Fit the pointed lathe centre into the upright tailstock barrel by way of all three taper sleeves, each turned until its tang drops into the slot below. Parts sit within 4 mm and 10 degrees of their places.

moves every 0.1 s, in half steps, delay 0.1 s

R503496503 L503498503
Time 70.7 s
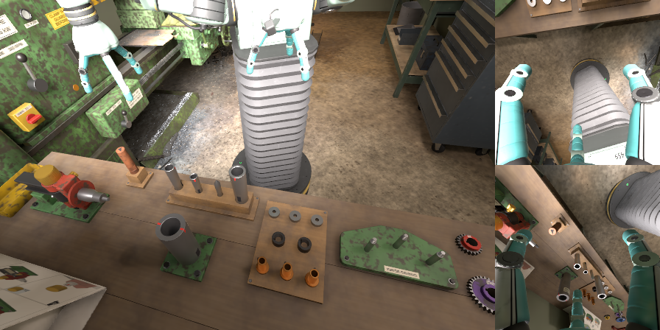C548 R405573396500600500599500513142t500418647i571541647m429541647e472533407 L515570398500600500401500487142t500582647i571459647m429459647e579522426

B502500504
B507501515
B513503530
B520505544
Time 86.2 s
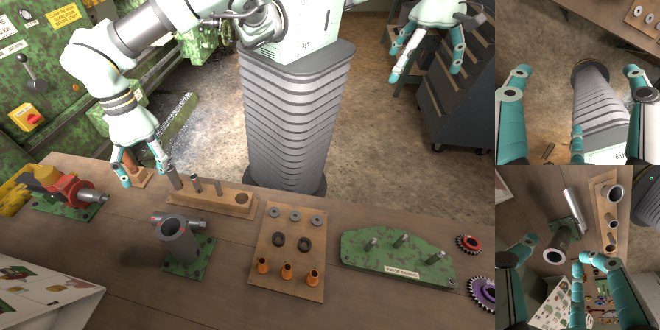C548 R438596338513598484586497550048t500428647i510506647m490506647e494514363 L591570384500600500421500439142t500582647i571459647m429459647e632522441

R484528516496450495500
R486528514495450494500
R486532514495450494500
R487532513496452493500
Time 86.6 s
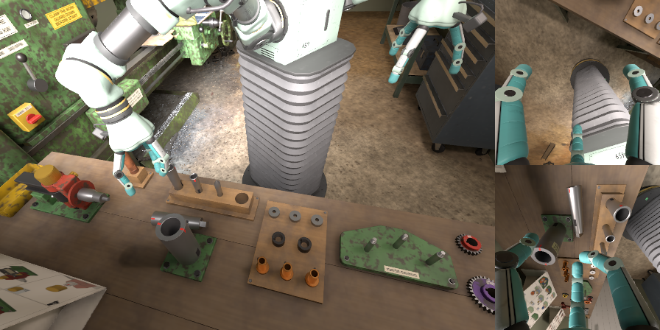C548 R435602340521597487566496575048t500428647i510506647m490506647e481512366 L591570384500600500421500439142t500582647i571459647m429459647e632522441

R487534513498452494500
R491534511498450494500
R492536509498450494500
R495538507496454493500
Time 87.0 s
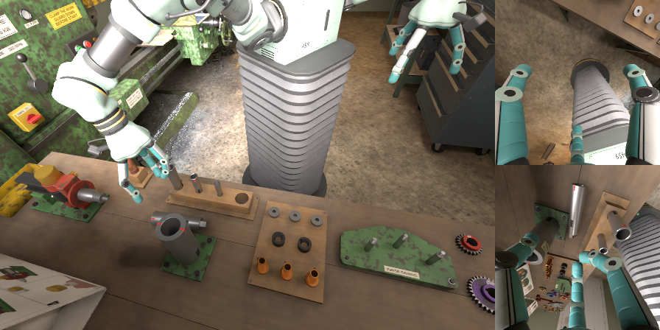C548 R434607342527596491545495589048t500428647i510506647m490506647e474513367 L591570384500600500421500439142t500582647i571459647m429459647e632522441

R498540504498458491500
R498544504499468493500
R500550503499476493500
R500562503
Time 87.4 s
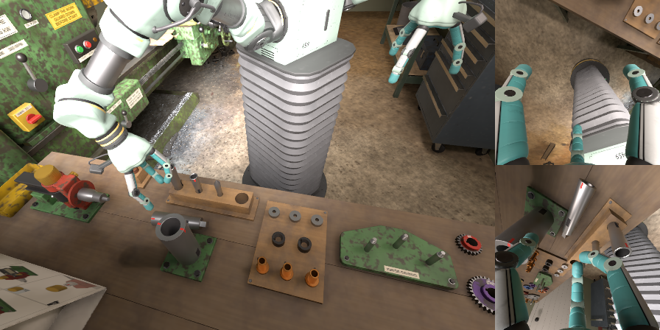C548 R433614342533594498521495598048t500428647i510506647m490506647e466517368 L591570384500600500421500439142t500582647i571459647m429459647e632522441

R500574503
R500582503
R500584503
R500576503
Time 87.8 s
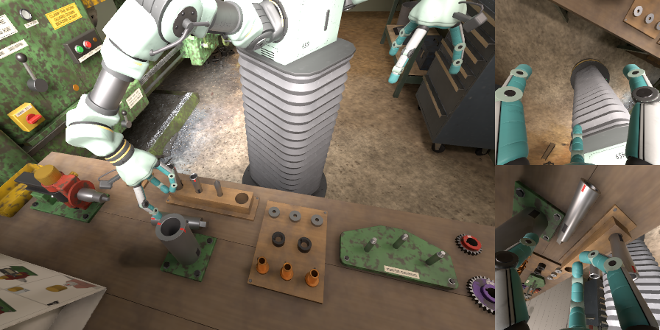C548 R433628342535594500516494599048t500428647i510506647m490506647e460527365 L591570384500600500421500439142t500582647i571459647m429459647e632522441

R501566504498500501500
R501548504
R501532504
R500518503
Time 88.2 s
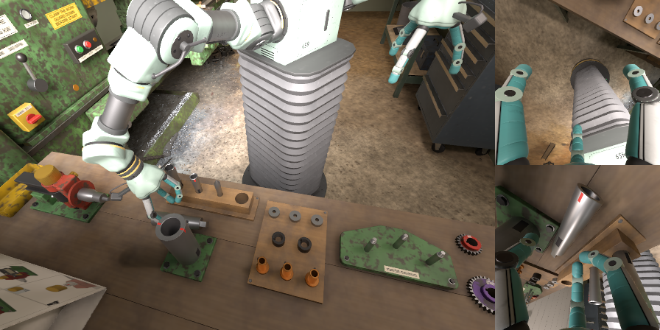C548 R433638342535594500516494599048t500428647i510506647m490506647e458533364 L591570384500600500421500439142t500582647i571459647m429459647e632522441

R500508503
hold
hold
hold
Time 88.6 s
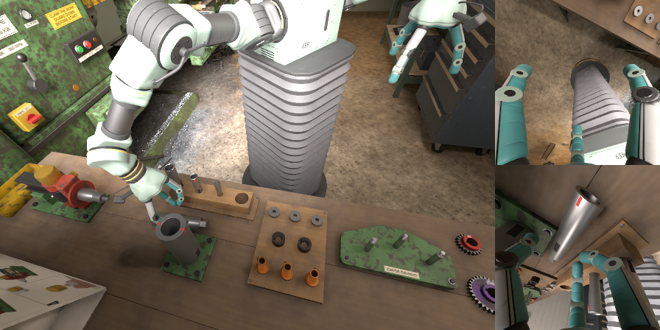C548 R433641342534594500516495599048t500428647i510506647m490506647e457535364 L591570384500600500421500439142t500582647i571459647m429459647e632522441

R500512503
R500524503
R500536503
R498540501
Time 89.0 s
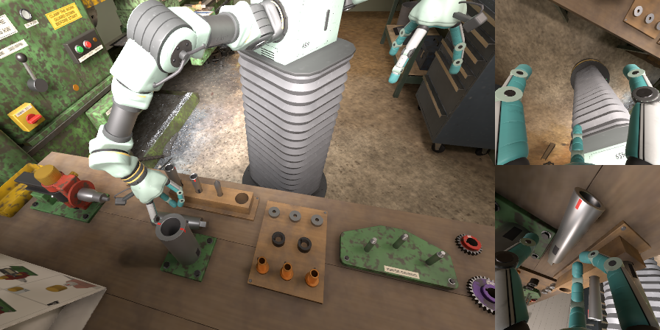C548 R433645342535594500516495599048t500428647i510506647m490506647e456537364 L591570384500600500421500439142t500582647i571459647m429459647e632522441

R500540503
R500538503
R503530503
R500522503500498500500
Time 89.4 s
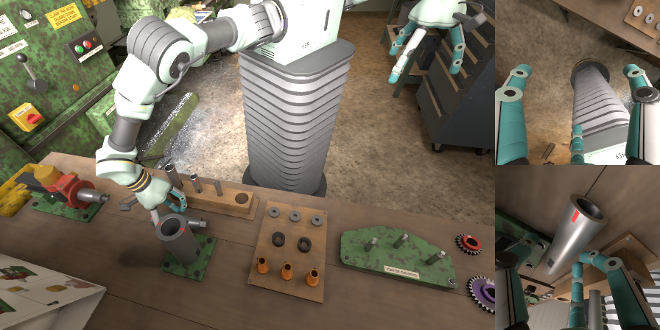C548 R433652342535594500516495599048t500428647i510506647m490506647e454542364 L591570384500600500421500439142t500582647i571459647m429459647e632522441

hold
hold
Rt500497499
Rt500492499
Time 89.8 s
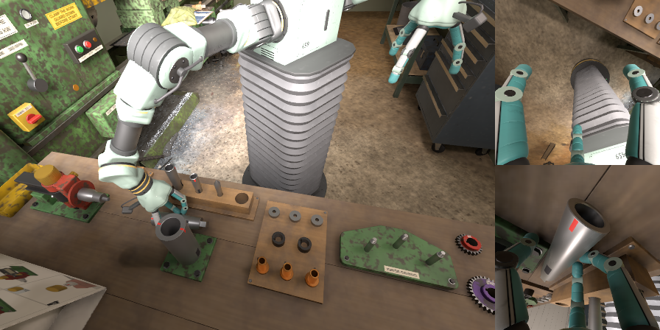C548 R433653342535594500515494599048t500428647i510506647m490506647e453544364 L591570384500600500421500439142t500582647i571459647m429459647e632522441

Rt500490498
Rt500491498
Rt500518501i496497500m504497500
Rt500519501
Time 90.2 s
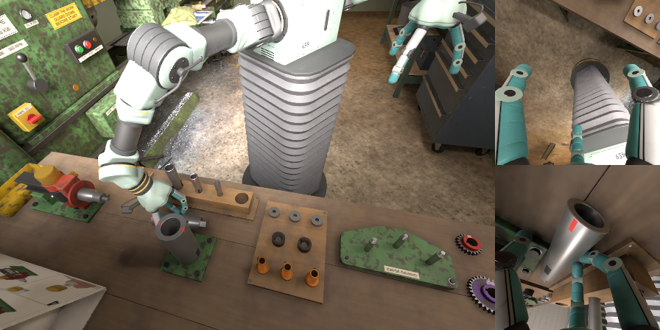C548 R433653342535594500515494599054t500418645i510506647m490506647e453544364 L591570384500600500421500439142t500582647i571459647m429459647e632522441

Rt500518501i495497500m504497500
Rt500511500i495498500m504498500
Rt500510500
Rt500509500
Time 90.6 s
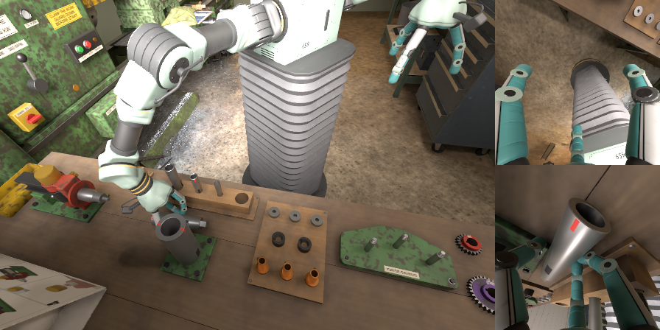C548 R433653342535594500515494599033t500441647i507503648m493503648e453544364 L591570384500600500421500439142t500582647i571459647m429459647e632522441

Rt500506500
Rt500505500
Rt500506500i489495494m511495494
Rt500520497i475486481m525487481
Rt500533492i464480465m536480465
R501496504t500536490i462479459m538480460
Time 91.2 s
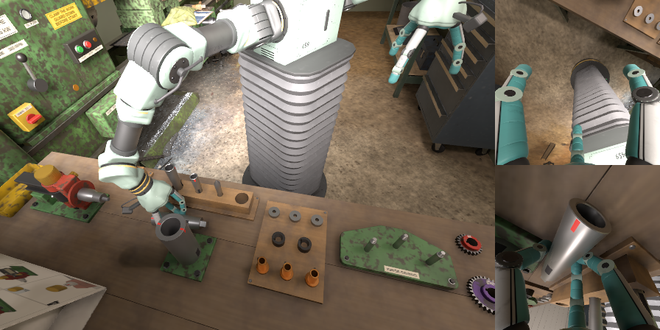C548 R433653342535594500515494599025t500449647i505501647m494501647e453544364 L591570384500600500421500439142t500582647i571459647m429459647e632522441

Rt500537489i461479459m539480460
hold
Rt500536490
hold
Ri461479460
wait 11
R501492504
R501488504
R501478504
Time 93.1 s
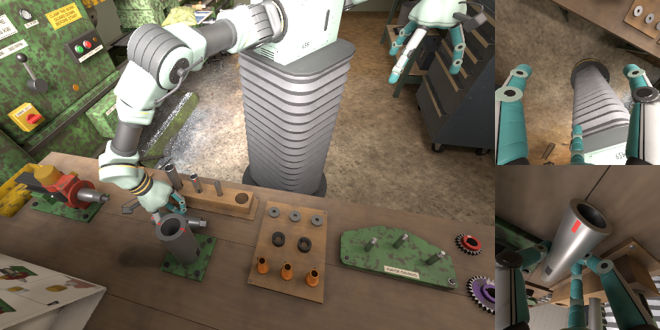C548 R433654342535594500515494599023t500451646i504501647m495501647e453544363 L591570384500600500421500439142t500582647i571459647m429459647e633522441

R500464503i461479459
R501450502
R501444502
R500444503
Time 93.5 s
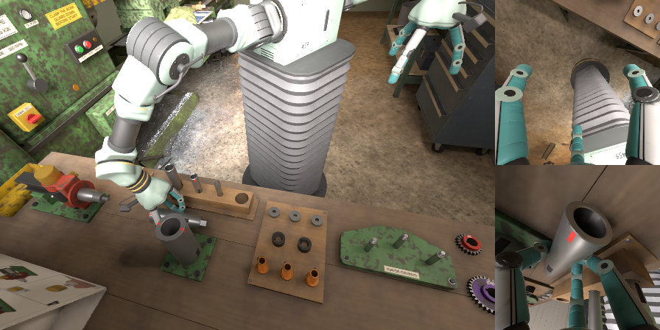C548 R433649342535594501515494599023t500451646i504501647m495501647e454541363 L591570384500600500421500439142t500582647i571459647m429459647e633522441

R500456503
R500470503
R500482503
hold
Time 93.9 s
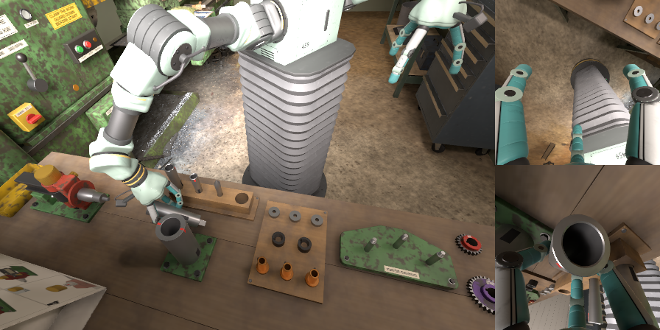C548 R433644342534594501515494599023t500451646i504501647m495502647e456537363 L591570384500600500421500439142t500582647i571459647m429459647e633522441

hold
hold
R501482504
R501476504496500498500
R500466503
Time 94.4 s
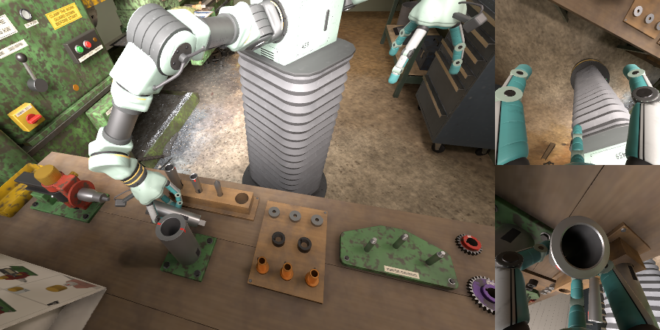C548 R433643342535594501515494599023t500451646i504501647m495502647e457536364 L591570384500600500421500439142t500582647i571459647m429459647e633522441

R500458503
R500450503
R501440504
R501428504
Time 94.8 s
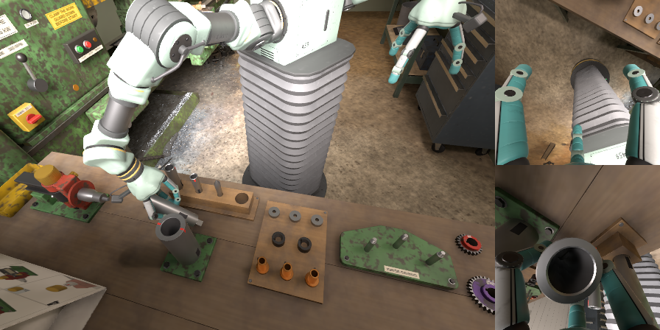C548 R433637342535594500515494599023t500451646i504501647m495502647e458532364 L591570384500600500421500439142t500582647i571459647m429459647e633522441

R501414504
R501402504
R500396503
R500400503
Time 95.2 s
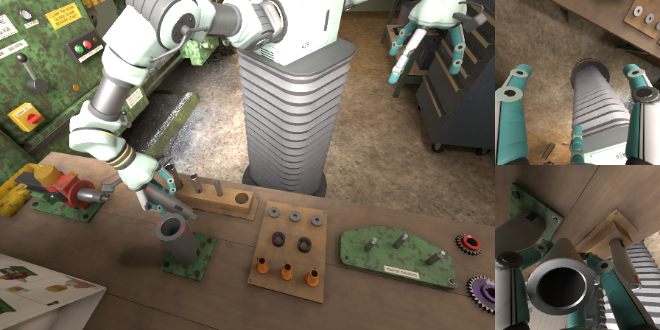C548 R433626342535594500515495599023t500451646i504501647m495502647e461526365 L591570384500600500421500439142t500582647i571459647m429459647e633522441

R500412503
R501432504
R500452503
R500468503
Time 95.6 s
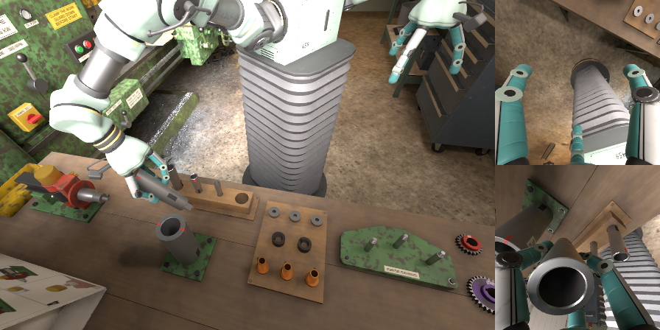C548 R433613342535594500515495599023t500451646i504501647m495502647e464518368 L591570384500600500421500439142t500582647i571459647m429459647e633522441

R500478503
hold
hold
hold
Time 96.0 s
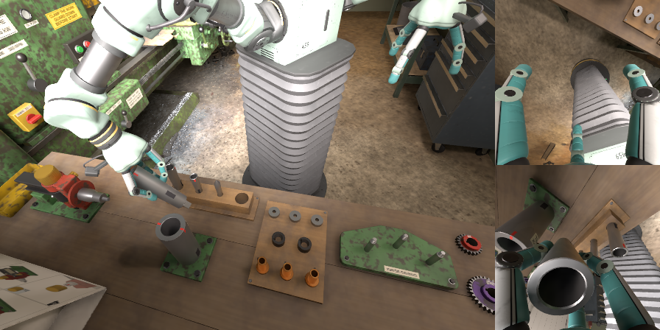C548 R433611342535594500515494599023t500451646i504501647m495502647e465516369 L591570384500600500421500439142t500582647i571459647m429459647e633522441

R522488505499500511500
R546488506500500521500
R578486506500500531500
R600486508501500533500
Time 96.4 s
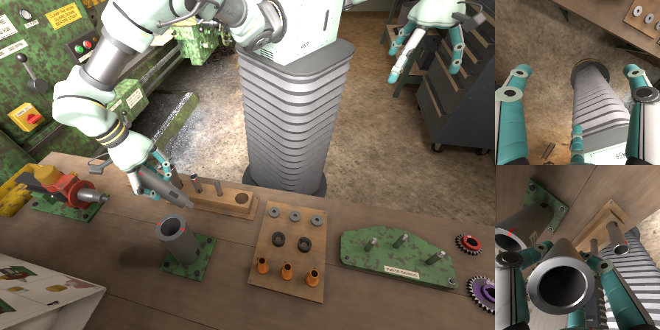C548 R438611342526596501515495599023t500451646i504501647m495502647e476513367 L591570384500600500421500439142t500582647i571459647m429459647e633522441

R611486509503500534500
R616488510503500534500
R614490514503500534500
R613492517503500534500
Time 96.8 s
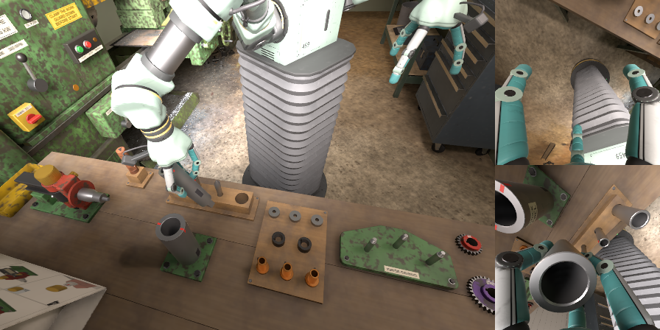C548 R454611343509600503516496599023t500451646i504501647m495502647e497511365 L591570384500600500421500439142t500582647i571459647m429459647e633522441

R613494520503500534500
R613496526503500534500e685542541
R606502539501500533500e677550553
R595510551501500533500e659558560
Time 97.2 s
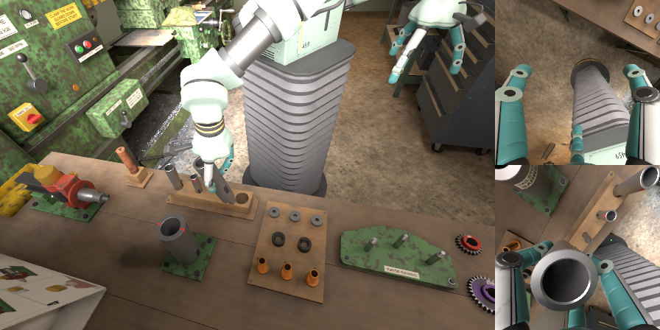C548 R472611345489599505517497599023t500451646i504501647m495502647e528515369 L591570384500600500421500439142t500582647i571459647m429459647e632522441

R569520554500500528500e627560553
R546528545501500523500e595562538
R522522529e555548519
R509514514499500508500e528532508
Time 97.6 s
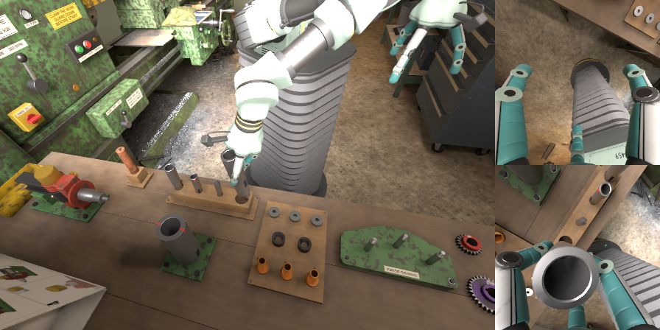C548 R483616353474596506517498599023t500451646i504501647m495502647e551524378 L591570385500600500421500439142t500582647i571459647m429459647e632522441

Re511514504
R503496503498500501500
hold
hold
